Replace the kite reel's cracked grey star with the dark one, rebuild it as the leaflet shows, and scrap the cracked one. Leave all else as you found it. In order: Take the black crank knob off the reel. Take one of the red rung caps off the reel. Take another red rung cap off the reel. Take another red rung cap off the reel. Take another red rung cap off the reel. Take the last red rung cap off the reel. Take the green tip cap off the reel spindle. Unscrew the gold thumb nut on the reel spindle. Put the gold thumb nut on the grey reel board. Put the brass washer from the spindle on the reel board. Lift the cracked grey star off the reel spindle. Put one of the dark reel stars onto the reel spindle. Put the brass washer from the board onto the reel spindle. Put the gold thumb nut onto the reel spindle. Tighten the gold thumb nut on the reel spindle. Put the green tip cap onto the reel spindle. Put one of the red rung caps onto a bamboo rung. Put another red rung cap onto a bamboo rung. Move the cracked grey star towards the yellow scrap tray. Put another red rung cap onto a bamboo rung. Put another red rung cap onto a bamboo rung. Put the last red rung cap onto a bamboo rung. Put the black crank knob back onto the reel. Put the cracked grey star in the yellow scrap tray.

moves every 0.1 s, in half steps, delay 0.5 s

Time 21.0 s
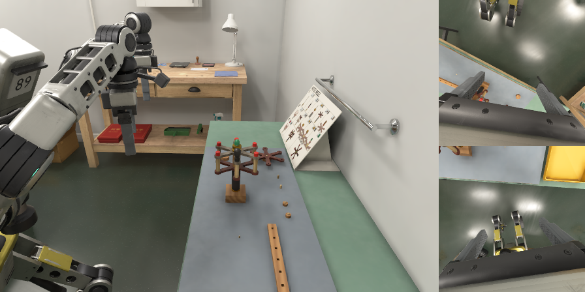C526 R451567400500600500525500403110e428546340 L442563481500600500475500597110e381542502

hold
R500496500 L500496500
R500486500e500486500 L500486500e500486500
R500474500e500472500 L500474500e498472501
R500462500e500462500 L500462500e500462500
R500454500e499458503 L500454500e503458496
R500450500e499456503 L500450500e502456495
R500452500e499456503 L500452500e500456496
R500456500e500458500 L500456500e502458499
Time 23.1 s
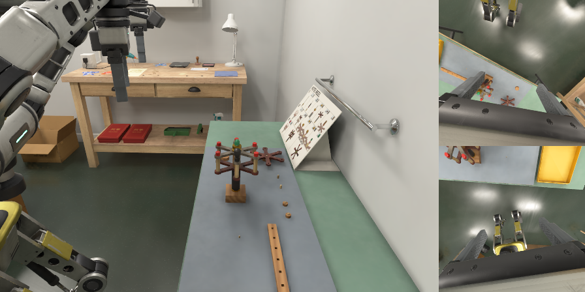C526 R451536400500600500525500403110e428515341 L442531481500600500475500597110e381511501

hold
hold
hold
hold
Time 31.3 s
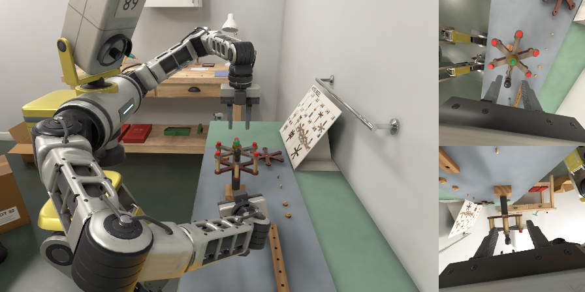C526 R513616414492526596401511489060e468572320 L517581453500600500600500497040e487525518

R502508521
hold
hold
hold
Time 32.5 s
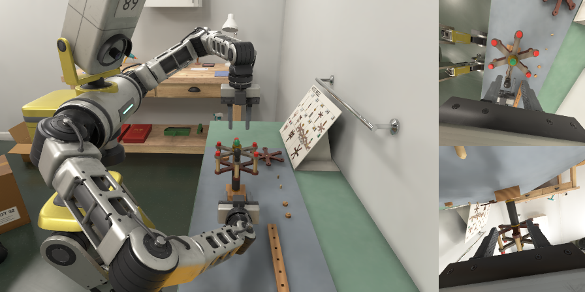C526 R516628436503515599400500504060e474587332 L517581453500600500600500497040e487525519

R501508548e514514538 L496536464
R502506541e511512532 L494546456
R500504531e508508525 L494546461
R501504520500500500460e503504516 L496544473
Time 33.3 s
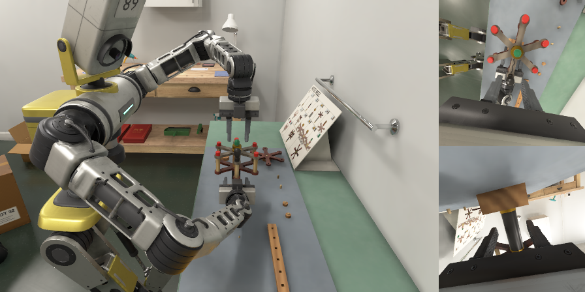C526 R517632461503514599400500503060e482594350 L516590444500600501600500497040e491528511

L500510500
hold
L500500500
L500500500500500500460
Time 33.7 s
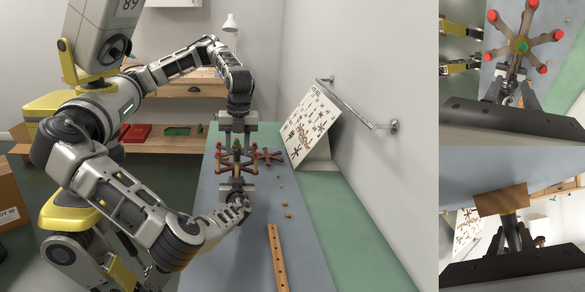C526 R517632463503514599400500503029e482595351 L515599442500600501600500497040e493531510

hold
hold
hold
L500498500
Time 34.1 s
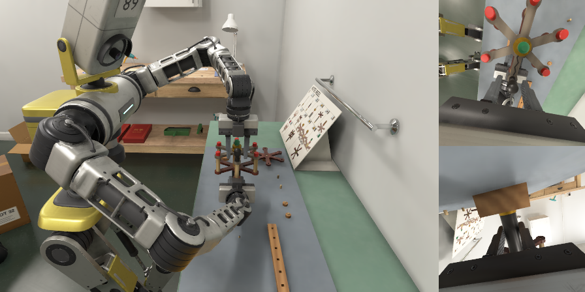C526 R517632463503514599400500503029e482595351 L515600442500600500600500497040e494532510

L500490500e496488500
L500476500
L500460500
L500450504
L495456518
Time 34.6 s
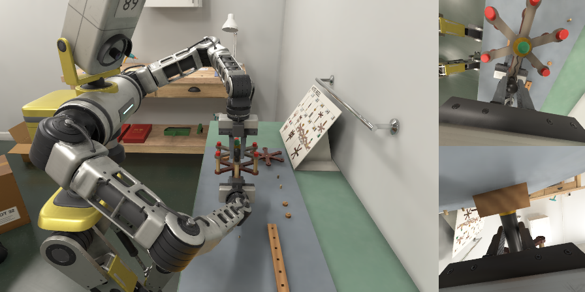C526 R517632463503514599400500503029e482595351 L515600442500600500600500497020e494532510

L488470535
L478484560e473492558
L470496579e462498577
L467500592e454506587
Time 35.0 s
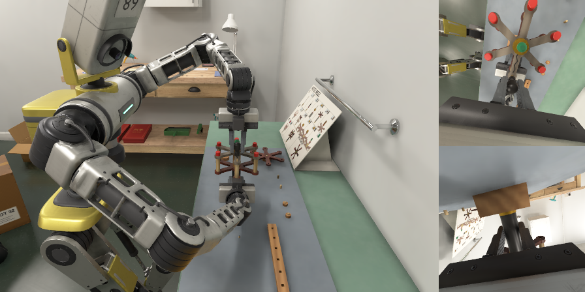C526 R517632462503514599400500503029e482595351 L515592443500600500600500497020e492528510

L466500599e447516591
L465500602e438520591
L464500603e431526585
L463500601e425532579
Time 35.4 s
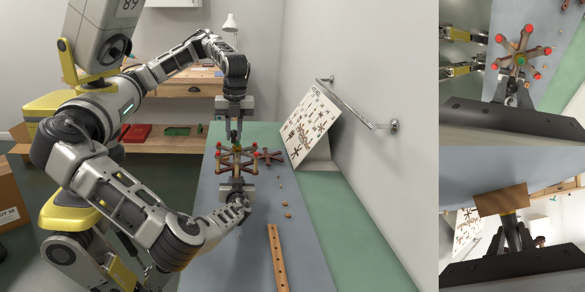C526 R517632462503514599400500503029e482595351 L511588455500600500600500497020e486527522

L464502600e419538575
L464510600
L465520597
L471540586
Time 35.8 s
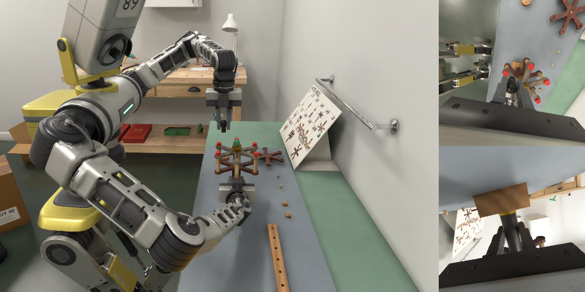C526 R517632462503514599400500503029e482595351 L503588476500600500600500497020e473531542

L477560571
L484580550
L490596529
L495604513
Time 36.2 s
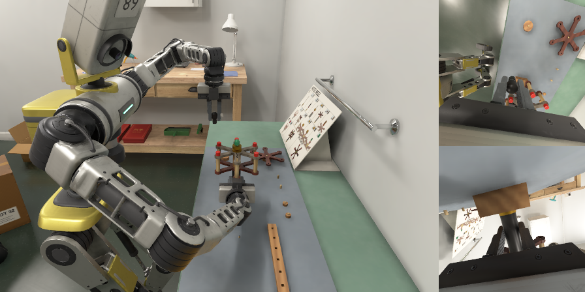C526 R517632462503514599400500503029e482595351 L496590498500600500600500497020e454542557

L498604505
L501604502
L500604500
L500598500
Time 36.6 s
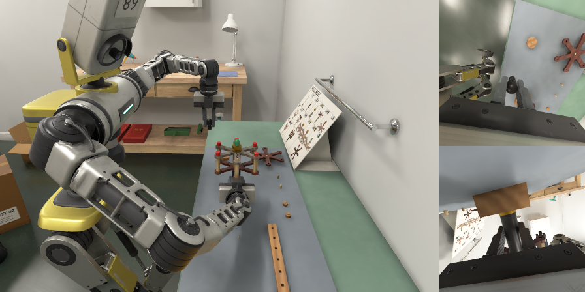C526 R516632463503514599400500503029e482595351 L492607509500600500600500497020e443553562

L500584500
L500562500
L500540500
L500526500
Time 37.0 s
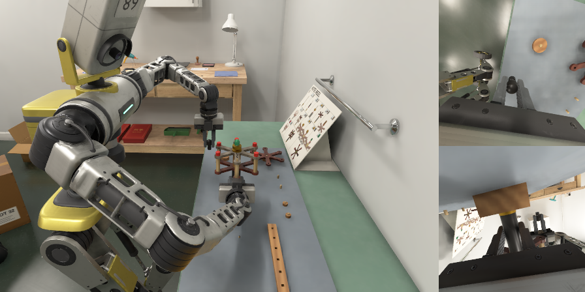C526 R516632463503514599400500503029e482595351 L491630510499600501600501497020e445557561

L500520500
L500512500
hold
hold
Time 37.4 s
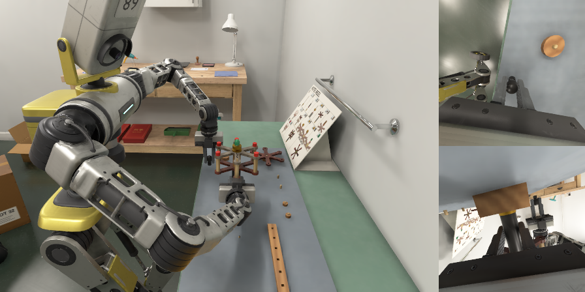C526 R516632463503514599400500503029e482595351 L491644510500600501600500497020e450559560

L500502500500500500520
hold
hold
hold
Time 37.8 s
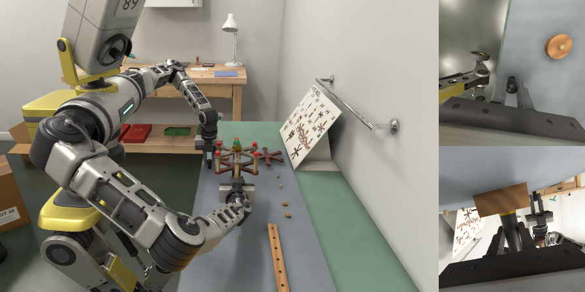C526 R516632463503514599400500503029e482595351 L491647510500600501600500497020e451559560

L500490500
L500474500
L502450499
L502426499
L500410500
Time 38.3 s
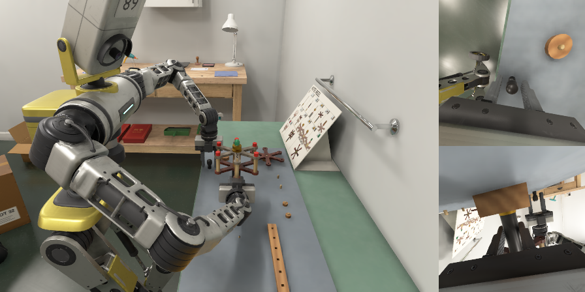C526 R516632463503514599400500503029e482595351 L491647510500600501600500497040e452559560

L498402501
L500398500
L500398500
L504400494
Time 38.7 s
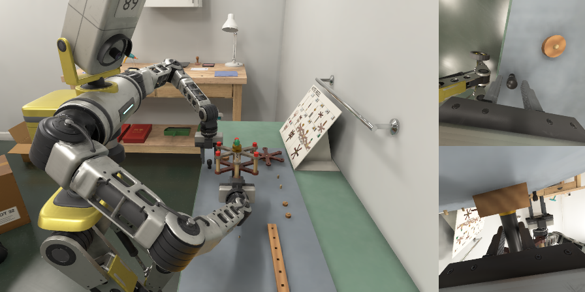C526 R516632463503514599400500503029e482595351 L492639510500600500600500497040e447558561

L508402485
L520410472
L530424456
L540444440e574450468
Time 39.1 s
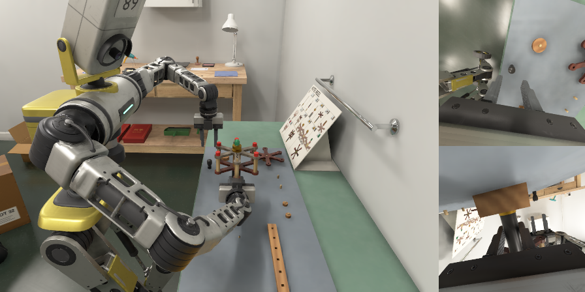C526 R516632463503514599400500503029e482595351 L492618510500600500600500497040e442556562

L549464427e583446455
L555480417500500500493e585452447
L556492415
L556498415
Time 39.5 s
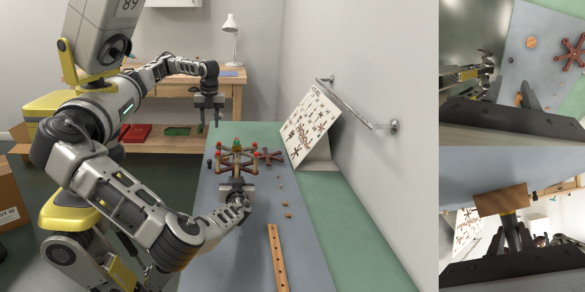C526 R516632463503514599400500503029e482595351 L494600507500600500600500497040e447552561

L558502414
L558502414
L559500415e560484422
L557500416e553488418
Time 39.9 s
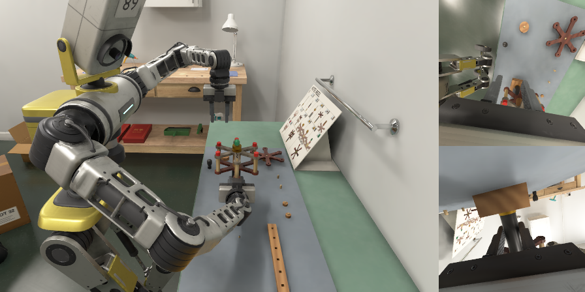C526 R517632463503514599400500503029e482595351 L505591489500600501600500497033e469539548

L556502419e547494419
L548506430
L538514446
L524522463
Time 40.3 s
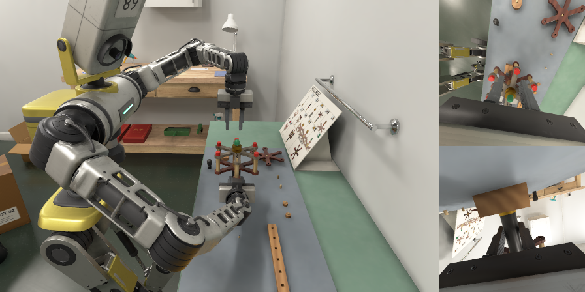C526 R517632463503514599400500503029e482595351 L517591471499600501600501497033e484536531

L514528482
L506524495
hold
hold
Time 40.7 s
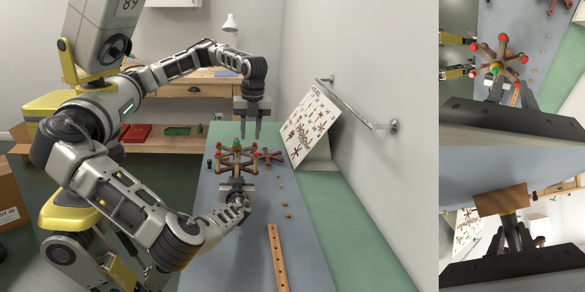C526 R517632463503514599400500503029e482595351 L528591454499600501600501497033e493535515

L500500500
hold
L500508500
L500522500
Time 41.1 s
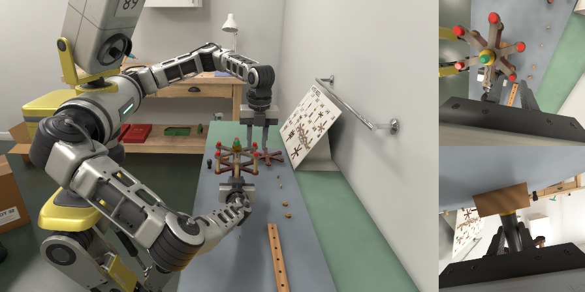C526 R517632463503514599400500503029e482595351 L531596451500600501600500497033e495538513

L500528500
L500526500
L500518500
hold
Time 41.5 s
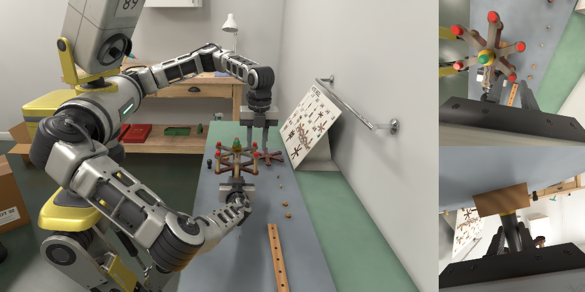C526 R516632463503514599400500503029e482595351 L531597451500600500600500497033e495538513

hold
L500500500500500500467
hold
hold
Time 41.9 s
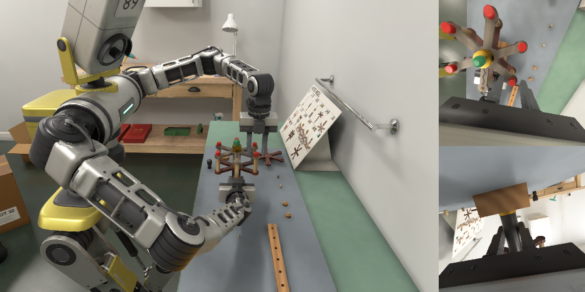C526 R516632463503514599400500503029e482595351 L531602450500600500600500497033e496541513

hold
L500498500
L500488500
L500478500e496484500
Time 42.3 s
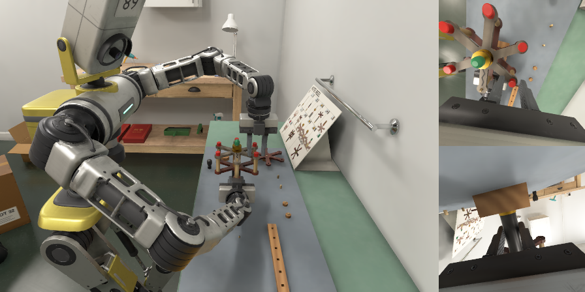C526 R516632463503514599400500503029e482595351 L531602450500600500600500497014e496541513

L501472506e493480504
L503474514
L507484537
L511494559
L516500581
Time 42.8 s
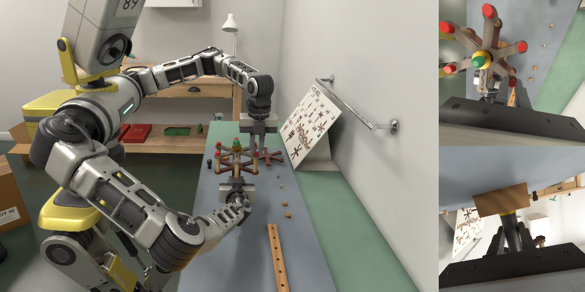C526 R517632463503514599400500503029e482595351 L531601451500600501600500497014e495540513

L519502598
L521502606e466504561
L520506604
L519520598
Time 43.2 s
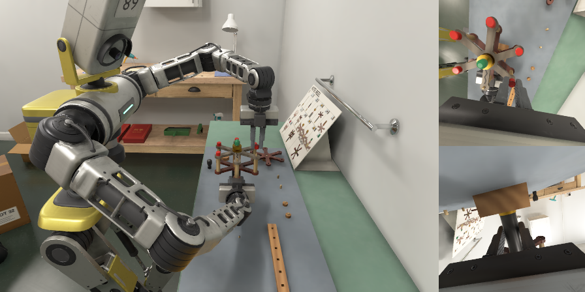C526 R517632463503514599400500503029e482595351 L532596456500600500600500497014e493538518

L517540590
L514560573
L510578553
L506594530e498534510
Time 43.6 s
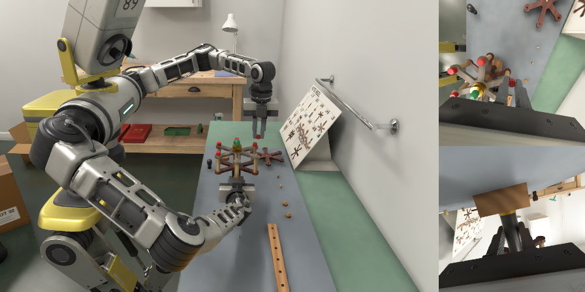C526 R517632463503514599400500503029e482595351 L536597477500600500600500497014e486540531

L503602514e502536504
L502604504e507540496
L501604502e513540489
L500598500
